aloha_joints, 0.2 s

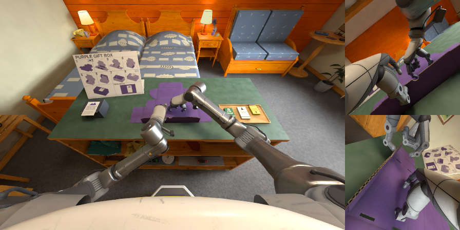R joints 39 23 -39 95 58 -71 -37, 644 -32 16, 15 -1 -99, 7 100 0, 42, tips 12 11 131, 16 91 132, 7 47 80, -10 44 71. L joints 13 19 -51 119 -32 -68 56, 564 44 78, 50 -6 -87, -86 11 -50, 24, tips 15 -23 122, 17 -79 123, 7 -47 80, -11 -43 71. Torso joints 794. Base. Head 0 52. Camera 139 -5 629, 61 0 -79, 0 -100 0
[0.221, 0.324, -0.895, 2.069, -0.558, -1.194, 0.980, 0.23, 0.015, -0.023, 0.122, 0.017, -0.079, 0.123, 0.007, -0.047, 0.080, -0.011, -0.043, 0.071, 0.679, 0.405, -0.685, 1.656, 1.014, -1.248, -0.647, 0.40, 0.012, 0.011, 0.131, 0.016, 0.091, 0.132, 0.007, 0.047, 0.080, -0.010, 0.044, 0.071, 0.794, 0.000, 0.000, 0.000, -0.002, 0.909]

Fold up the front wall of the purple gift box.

[0.248, 0.347, -0.878, 2.043, -0.510, -1.179, 0.991, 0.21, 0.015, -0.025, 0.122, 0.017, -0.079, 0.123, 0.007, -0.047, 0.080, -0.011, -0.043, 0.071, 0.690, 0.389, -0.719, 1.613, 0.986, -1.259, -0.642, 0.47, 0.012, 0.011, 0.131, 0.019, 0.103, 0.133, 0.007, 0.047, 0.081, -0.011, 0.043, 0.071, 0.793, 0.000, 0.000, 0.000, -0.003, 0.908]
